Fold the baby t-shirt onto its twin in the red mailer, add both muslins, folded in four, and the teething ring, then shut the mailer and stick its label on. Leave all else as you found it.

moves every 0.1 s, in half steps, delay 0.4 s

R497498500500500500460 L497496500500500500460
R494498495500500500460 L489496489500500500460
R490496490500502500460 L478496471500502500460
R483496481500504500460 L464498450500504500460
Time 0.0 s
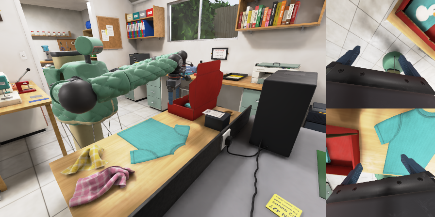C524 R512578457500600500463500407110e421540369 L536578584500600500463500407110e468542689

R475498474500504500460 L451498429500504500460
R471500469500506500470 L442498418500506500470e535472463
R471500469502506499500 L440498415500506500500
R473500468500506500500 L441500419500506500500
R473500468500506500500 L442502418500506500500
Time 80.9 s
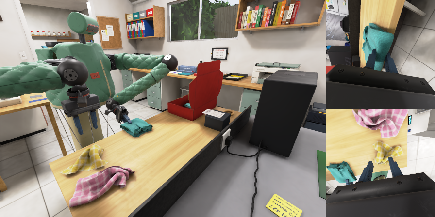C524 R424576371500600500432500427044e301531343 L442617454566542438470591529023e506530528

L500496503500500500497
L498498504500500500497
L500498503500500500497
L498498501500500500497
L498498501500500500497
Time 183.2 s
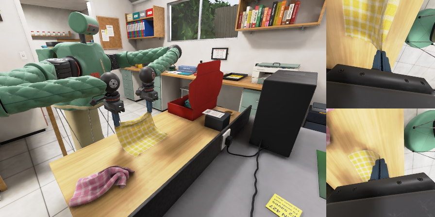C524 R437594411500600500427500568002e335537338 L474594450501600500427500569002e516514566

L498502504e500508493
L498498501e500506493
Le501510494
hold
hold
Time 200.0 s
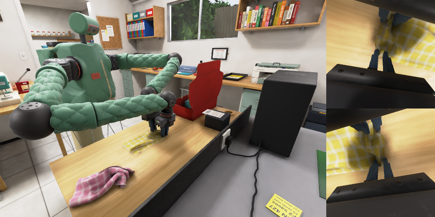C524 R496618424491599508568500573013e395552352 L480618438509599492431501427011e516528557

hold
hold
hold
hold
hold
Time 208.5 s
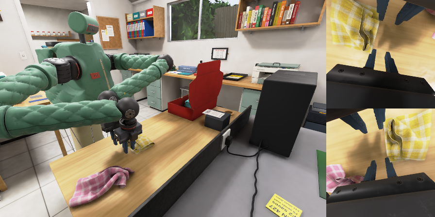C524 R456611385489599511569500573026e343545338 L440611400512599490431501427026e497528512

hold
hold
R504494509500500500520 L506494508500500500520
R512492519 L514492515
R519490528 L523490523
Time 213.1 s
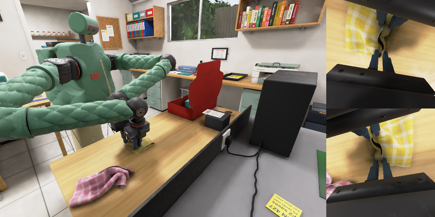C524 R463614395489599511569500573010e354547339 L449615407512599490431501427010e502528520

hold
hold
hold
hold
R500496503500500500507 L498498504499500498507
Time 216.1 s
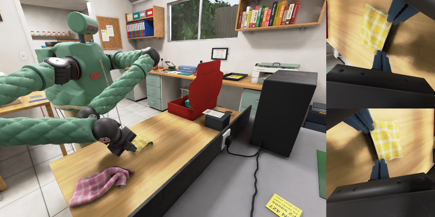C524 R461614390530579553562442552002e323546339 L445614405551579534452559435002e475517487

R502496499499502498500
R502498503 L498502507
R503500508 L503504508
R505500506 L503502508
hold
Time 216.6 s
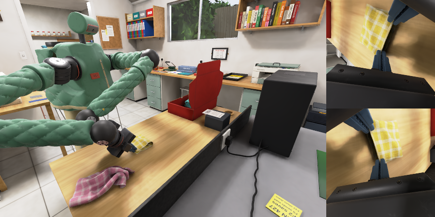C524 R461614390532578554561439551002e321547340 L445614405552578536453561436002e475519486

L498498504500500500500
hold
R500496503500500500512 L495498504500500500512
hold
hold
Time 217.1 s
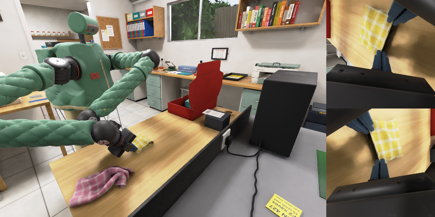C524 R462615391533578553561439550002e321547340 L446615406552578536453561436002e475520487

hold
hold
R497498502 L498496501
hold
R497496500 L497496500
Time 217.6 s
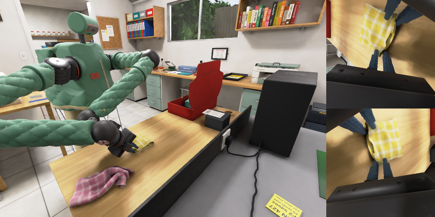C524 R462615391533578554561439550014e322547339 L445615406552578536453561436014e475520487

R497496500 L497498500
R496496498 L494498499
R493496498497500500500 L494496499
R492494496495500504500 L492494496497500502500
R491492494492498506500 L492492493493502508500
R490484490489496511500 L488486491489502511500
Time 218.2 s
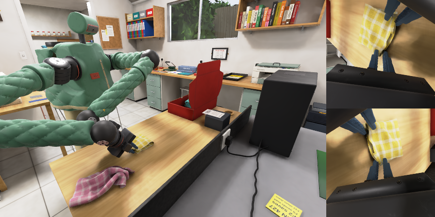C524 R461615391533578554561439550014e321547340 L445615406552578536453561436014e475520486

R485478487485496514500 L486480488485502514500
R486476488487498513500 L486478488487502513500
R488480491489498509500 L488482491489502509500
R494488495 L491488494494502505500
hold
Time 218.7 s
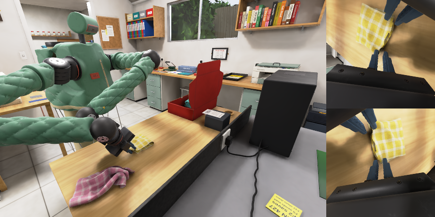C524 R459613388527583549564446555014e321546339 L443613403547583531449554433014e476520488

hold
hold
R499490506495500504540 L499488506495506504536
R499482506493498508540 L497476510491512504500
R502472509489498511540 L497462515486516508500e526480531
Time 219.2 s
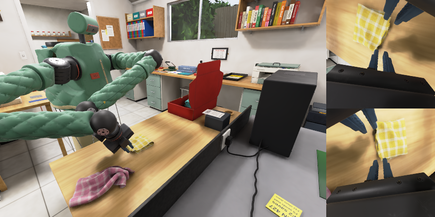C524 R457610386523587544566453559014e322545339 L441611401543587525445547431014e479520490

R504470509487498513527 L493458520483522511500
R503476510485496514500 L494460525482526509500
R503484510487496513500 L493468528482528506500
R504490512489498509500 L496474528487530500500
R504492512490500507500 L497480532491530494500
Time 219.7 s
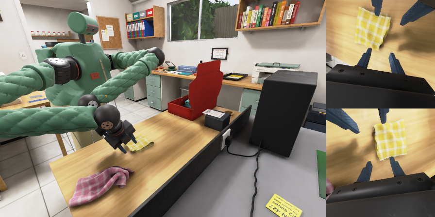C524 R457607387517591539568461562056e325544339 L440606403540590515437539433050e483517495

R503494513492502506500 L499480538493532490500
R502496516494500505500e531500501 L501482544493532490500e518470537
R503496518494500505500 L504484548493532490500e522474541
R505494519492500506500 L505486549493532490500e521476544
R505496519492500506500 L503486550493532490500e522482546
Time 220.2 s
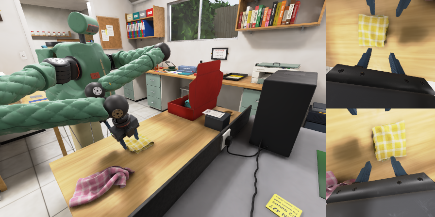C524 R459604389508595529570474567056e333545338 L439599410540591492420531449050e492510507

R506496518494500505500 L503488550493532490500
R505496516494500505500 L503490550493532490500
R503496518494502505500 L502494549494530489500
R503496518494500505500 L499496548496528485500
R503498518494500505500 L496498548500526480500e501474517
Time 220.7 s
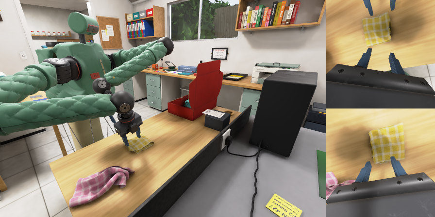C524 R460604393503597524571481568056e339545338 L441596423543586474411536472050e498502520

R503500520494500505500 L495500549502524476500e494468505
R503502523492500503500 L494502552502522473500e492470499
R504502525492500503500 L494504555504520472500e490474493
R504504525494500505500 L495506556505520474500e486474491
R504506522494500505500 L493506553505520474500
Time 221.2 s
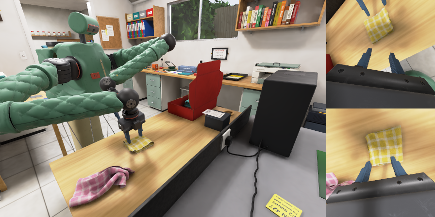C524 R461604397499598518572488569056e345545338 L441595435546579459412548494050e502496530

R503508520492500503500 L493508550504520472500
R502508519492500503500 L491510547504522472500
R501508517492500503500 L488510544504522472500
R500508513 L488510537503518475500
R500508510497500502500 L486512531503514478500
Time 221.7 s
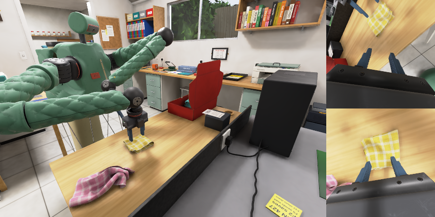C524 R463606403495599512572495569056e353546339 L440597448555568452427567511050e498488528

R500512507 L485514527501510482500e474504457
R500516507 L484516525501508482500e478510454
R499518506 L484516522501508484500e477516457
R499518506 L486516521501506484500
R500518503 L488516517499506486500e491530469
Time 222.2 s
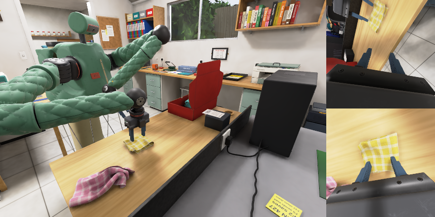C524 R463609406492599508572500569056e357548340 L437600458561556444447581524050e492485520

R500516503 L488514514500504487500e503540480
R500514503 L490512513500504490500e511540491
R500512503 L492508509500502493500e509534496
R498508501 L493506508501502494500e506524498
R497504502 L496502505
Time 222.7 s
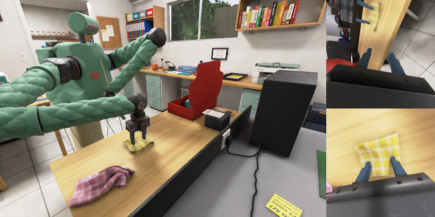C524 R463614406492599508572500569056e359550340 L434605462564547439461588527050e486489508

L497500502499500498500
L498500501499500498500
R500498503
hold
hold
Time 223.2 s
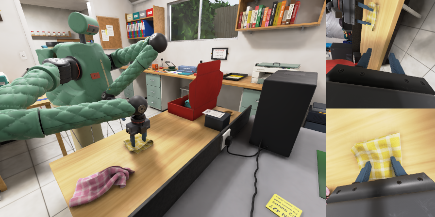C524 R463617407492599508572500569056e358551341 L433607464565544439466590528050e487497506

R497498510
R492498519 L498498504
R487498530 L498502504
R486498538500498500500 L495504504500500497500
R486498541 L497504502500502497500e507512502
R486498541 L498502504e515520513
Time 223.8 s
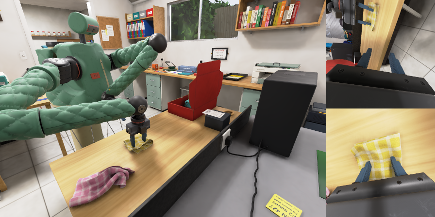C524 R463617407492599507572500569056e359551341 L433608464566544438466590528050e486497505

R486498544500498500500 L498502504500500497500e522526516
R486498544 L498504504e522528516
R484498542 L497504502e512520509
R485498539 L498502501500502497500e506508505
R483498541500498500500 L497502502e500502500
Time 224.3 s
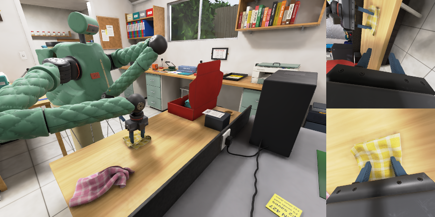C524 R460618416492599507572500570056e361552341 L432609464566543438468590528050e487500505

R484498542 L500504503
R484498542500498500500 L500504503
R486498541e519504505 L500504503
R484498542 L498504504
R484498542500498500500 L498504501
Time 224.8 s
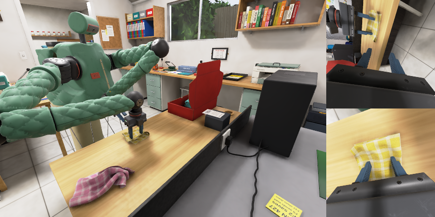C524 R456618426492599507571500571056e364554342 L432610464566542438470591529050e489505506

R486498541 L498504501
R486498541 L498502501
R486498541 L500502503
R483498541500498500500 L500502503
R487498535 L498502501
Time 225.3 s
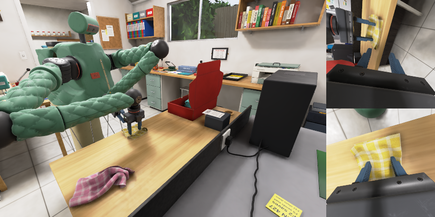C524 R452618437492599507570500572056e369555343 L432612464566542438470591529050e489506505

R491498524 L497502502
R495498514
hold
R498498504
hold
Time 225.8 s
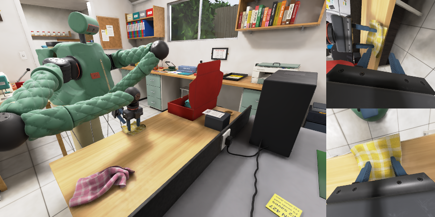C524 R449618446492599507569500573056e375558345 L432613464566542438470591529050e489507504

L500498500
L505502496e511506514
L510506493e521518524
L514508489e532526536
L519510485e527522532
L519508483e516506521
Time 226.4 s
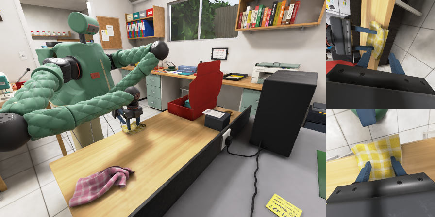C524 R448618448492599507569500573056e376558346 L432614464566542438470591529050e489508504

L519504483e509494516
L518502484e507486512
L518500484
L518500484
L516498488
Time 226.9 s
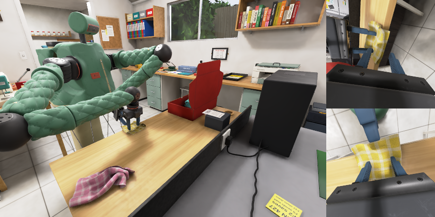C524 R448618448492599507569500573056e376558346 L437616460566542438470591529050e494512510

L513498490
L508498494
L503498498
hold
hold
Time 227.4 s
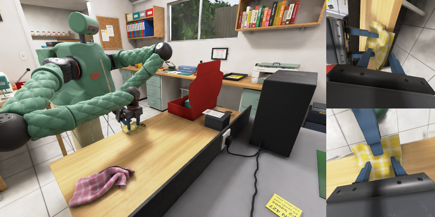C524 R448618448492599507569500573056e376558346 L441617456566542438470591529050e495510512

L498496501500500500496
hold
hold
L500498503500500500496
hold
L500498503500500500496
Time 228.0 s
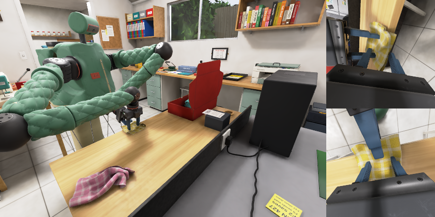C524 R448618448492599507569500573056e376558346 L442617455566542438470591530046e495510513

hold
L498498501500500500496
hold
L500498503500500500496
hold
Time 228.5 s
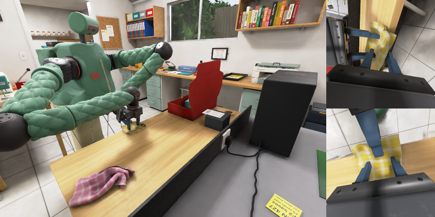C524 R448618448492599507569500573056e376558346 L442617455566542438470591530038e495509513

L500496503499500498496
hold
L497498502500500500496
hold
L498498501500500500496
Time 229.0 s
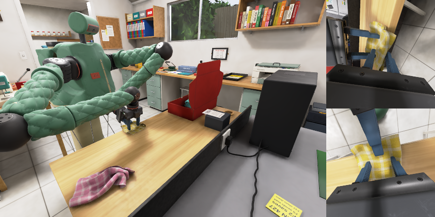C524 R448618448492599507569500573056e376558346 L442617455566543438470590530026e495509513

hold
L500496503500500500496
hold
L498498501498500501496
L498498501
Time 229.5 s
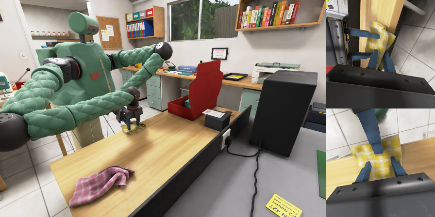C524 R448618448492599507569500573056e376558346 L442617455566542438470591530018e495510513

L500498503500500500497
hold
hold
hold
L498498501499500498497
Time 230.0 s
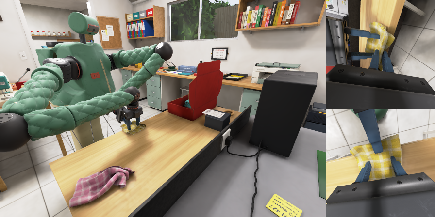C524 R448618448492599507569500573056e376558346 L442617455566542438469591529010e496510513

hold
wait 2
R500488503500500500490
R498478501500500500490
R500466500500500500490e499482496
R502460499500500500483
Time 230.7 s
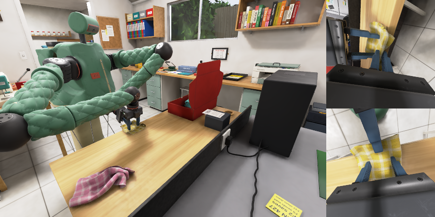C524 R448618448492599507569500573056e376558346 L442617455566542438470591529009e495510513

R504458495
R503460490 L500496503501500502500
R505460481499500498500 L500492503
R507462470 L500486503501500502500e506482511
R504466456498500497500 L501478504501500502500e503476513
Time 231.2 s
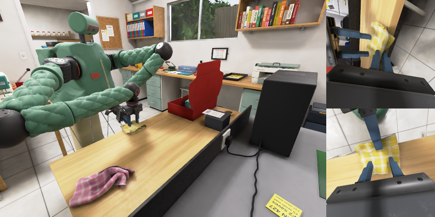C524 R449611447493599507569500573042e376555345 L442617455566542438470591529009e495510513

R503466445 L502472503502500503500e506470521
R501470442496500498500 L505468504502500503500
R499472440 L508464504504500505500
R494480439 L516458505506500508500
R488482439499500498500 L526448505509500508500e518434567
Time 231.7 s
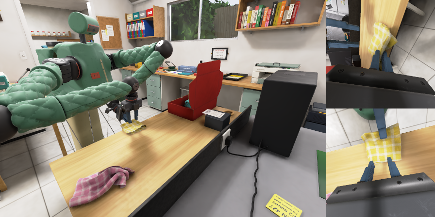C524 R450602439494600506569500573037e371550343 L443614455565544438469590531009e496507514

R483482435498500497500 L542436506511500511500e517416588
R479482433 L550430507511500511500e514410600
R477482430 L560424509510500513500e509410614
R477486430497500500500 L566426510510500513500
R477488430496500498500 L568432513511500511500
